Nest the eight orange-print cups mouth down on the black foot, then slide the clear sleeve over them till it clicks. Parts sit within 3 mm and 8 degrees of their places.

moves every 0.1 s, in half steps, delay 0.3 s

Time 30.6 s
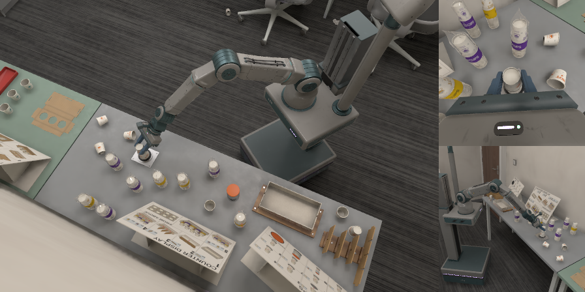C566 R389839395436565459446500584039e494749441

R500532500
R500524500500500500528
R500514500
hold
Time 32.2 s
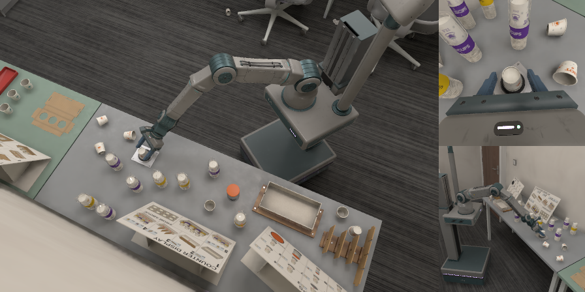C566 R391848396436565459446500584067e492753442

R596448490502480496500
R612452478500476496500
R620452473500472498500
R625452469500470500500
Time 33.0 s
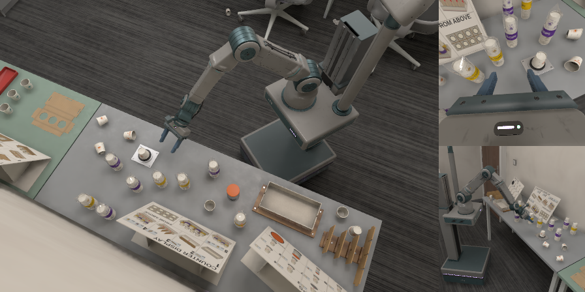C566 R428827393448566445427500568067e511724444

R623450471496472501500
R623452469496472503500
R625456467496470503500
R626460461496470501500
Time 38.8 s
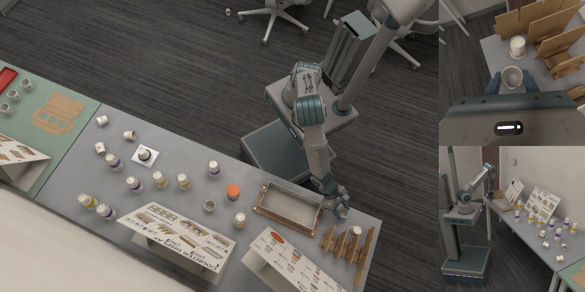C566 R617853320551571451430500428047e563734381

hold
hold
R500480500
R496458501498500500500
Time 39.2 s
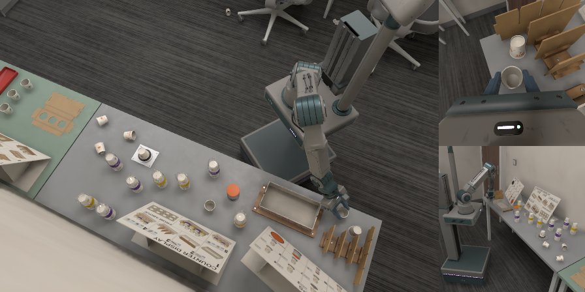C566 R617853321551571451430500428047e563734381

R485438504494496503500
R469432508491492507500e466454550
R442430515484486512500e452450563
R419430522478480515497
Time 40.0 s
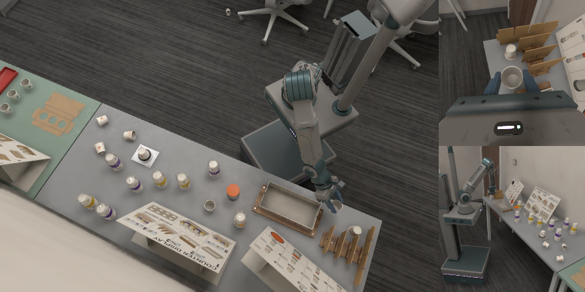C566 R601831325550568446442480421046e551717400

R400432530473476523500
R397438534473476525500
R392448539474476527500
R390456545474476527500
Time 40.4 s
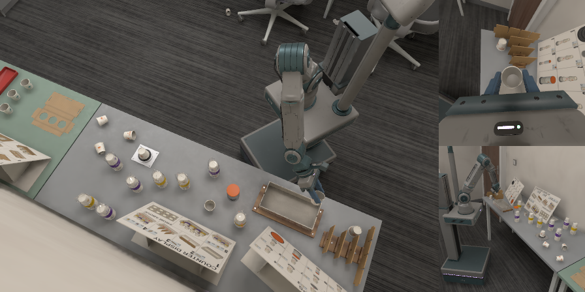C566 R583817331548566442459458419046e548709415

R389470551476476529500
R386482556478476530500
R388490561480478530500
R389496563480478530500
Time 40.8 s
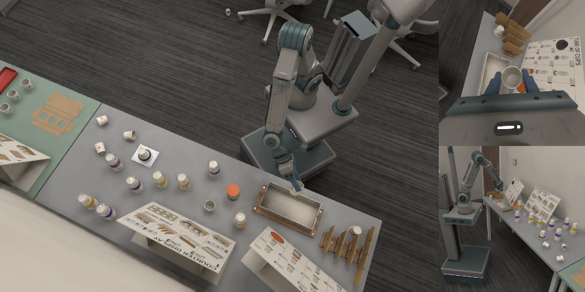C566 R560806340546564438483438424046e550703429

R389500565482478532500
R389502563484476532500
R389502563484476532500
R389502565482478532500
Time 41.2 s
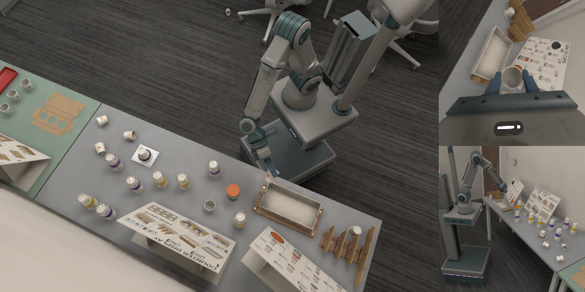C566 R537805353542564436511426433046e548701437

R389502565484478532500
R389502565484478532500
R389506563486476533500
R389514563486476533500
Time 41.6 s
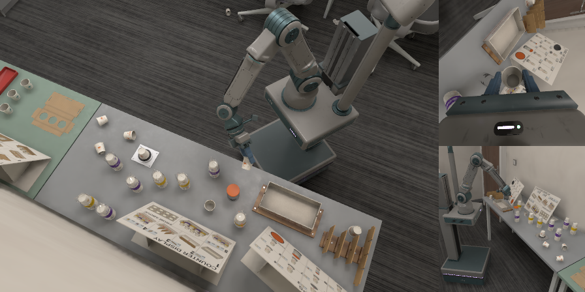C566 R513805367537566435539425447046e541703442

R390526559488476533500
R390536557490476535500
R392546555492474535500
R397556552492474535500
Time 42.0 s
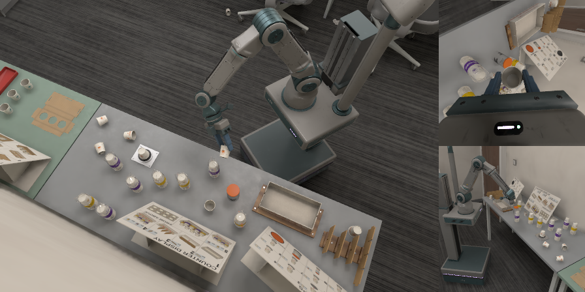C566 R487808382532568434567434465046e528710448

R397564548494474533500
R400568546496474534500
R400570546496474534500
R402570544496474534500
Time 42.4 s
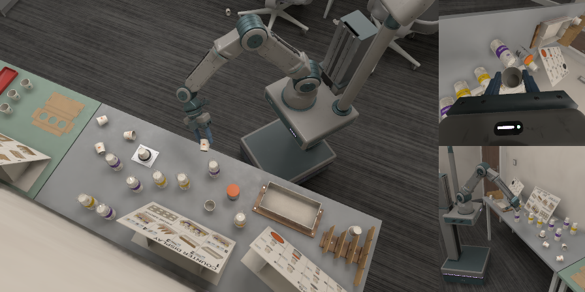C566 R465819394528572436586452484046e513721452

R400570546498474534500
R402570544498474532500
R406568543498474530500
R412562540499476528500
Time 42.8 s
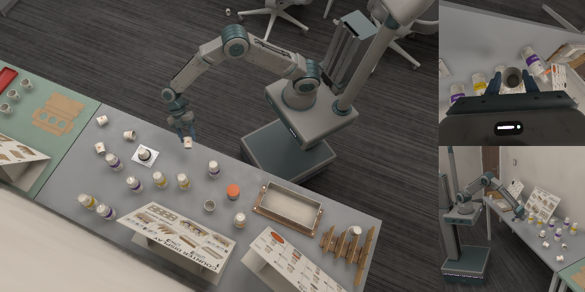C566 R444834404523576439597474503046e500737456

R428550531499480524500
R443540523500486520500
R460526515500490514500
R474516511501494510500
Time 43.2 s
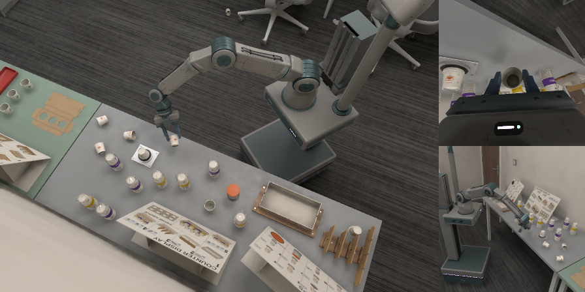C566 R428845412519579442598491520046e492751458

R487508506
R496502501500500502500
hold
hold
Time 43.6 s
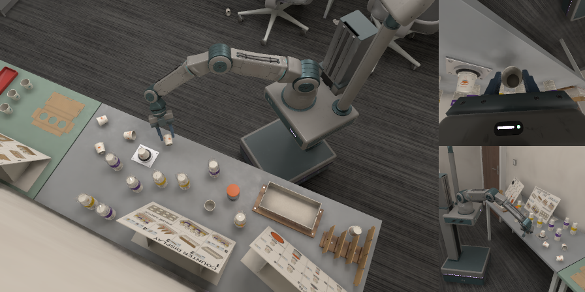C566 R420851415516581444596500527046e488761459

hold
R500500500
R500500498
hold
R498500498
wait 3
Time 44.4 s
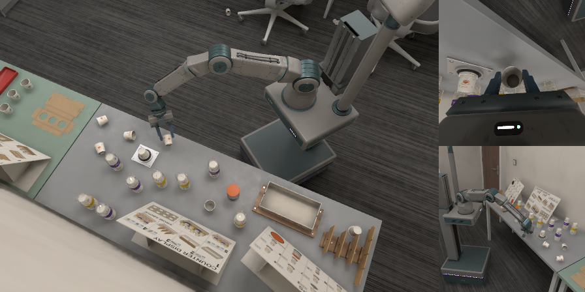C566 R420851415515581444596500526046e488762459

R502518500
R502532500e493520493
R500536500
R500526500500500500521
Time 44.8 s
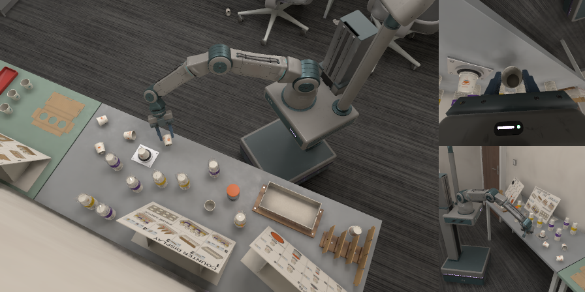C566 R420851415515581444596501526046e488762459

R502516500
hold
hold
hold
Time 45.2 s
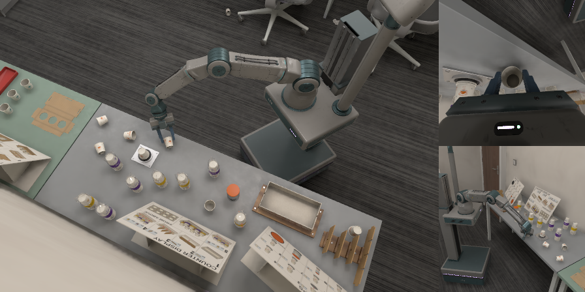C566 R420858415515581443596500527067e486766458

hold
R497486508
R494472517504500500500
R494470517512500503500
R497480510521498507500
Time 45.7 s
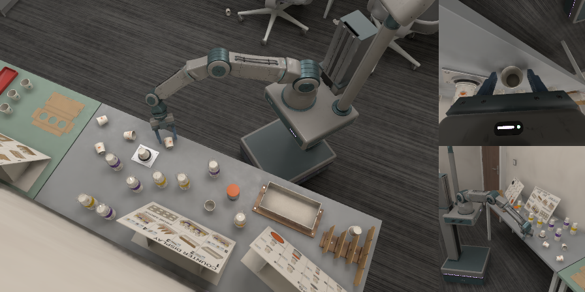C566 R420857415515581443596500527067e487766458

R500494496537498511500
R506502485549500512500
R507506479557500515500
R506506481560500518500
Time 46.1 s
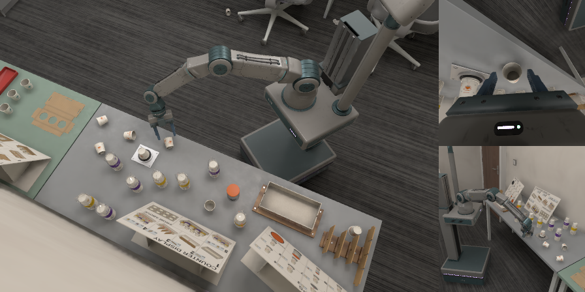C566 R419853418513587453596500527067e488761456

R504504482562498518500
R504502482562498518500
R504500484562500518500
R506498485562500518500
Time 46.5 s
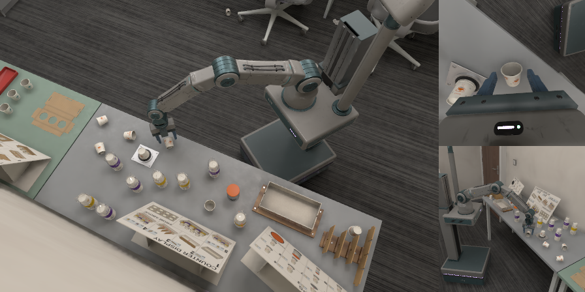C566 R420854414502600491596500527067e493753437

R506496483560500518500
R506496483554500517500
R504496486547500514500
R503496490537500511500e523556444
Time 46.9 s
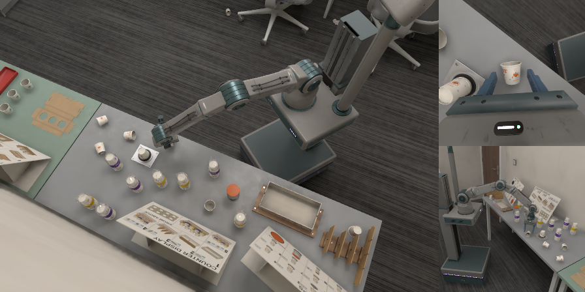C566 R421853410489592538596500527067e503759407

R503496492525500507500
R503496494518500504500
hold
R500500500
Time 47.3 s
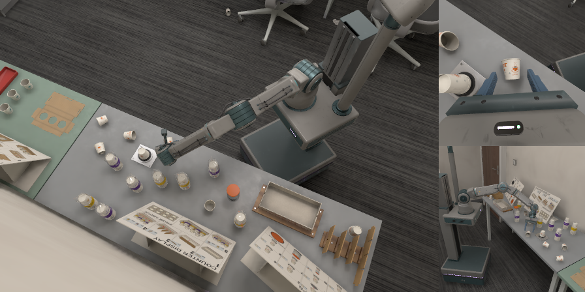C566 R422852407483577561596500527067e508769395

hold
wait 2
R495516511500498500500
R491528525500496500490
R490532529500498500500
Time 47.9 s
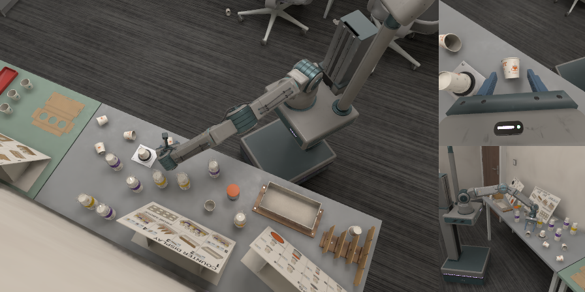C566 R422852407482575564596500527067e509771394

R493522521500500500472
R497512510
hold
R500504500
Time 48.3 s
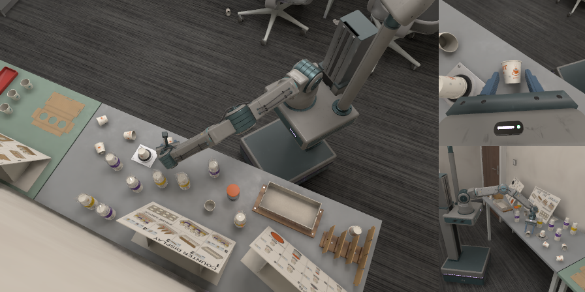C566 R421856410481575564596500528057e507773395

R500504502
hold
hold
hold
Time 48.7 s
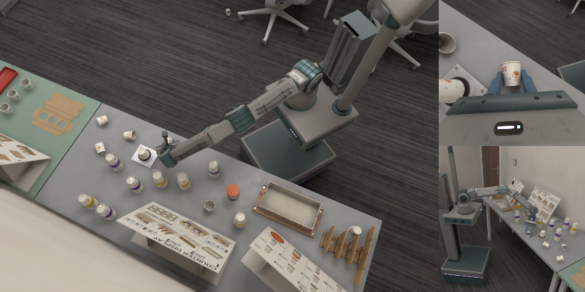C566 R420857412481574564596500528039e507774396

R500478500
R498456498500500502500
R496440498495504511500
R492438497489508523500
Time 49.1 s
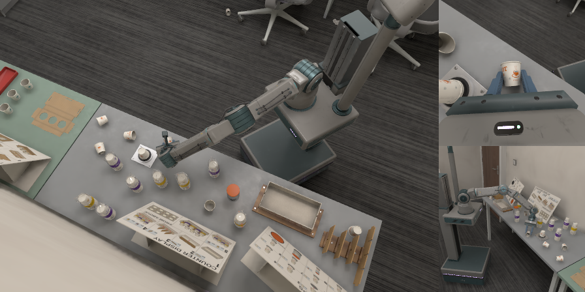C566 R420858412481574564596500528039e507774396

R485440492483514536500
R481446492478518548500
R479450489471520553500
R479448491469522555500
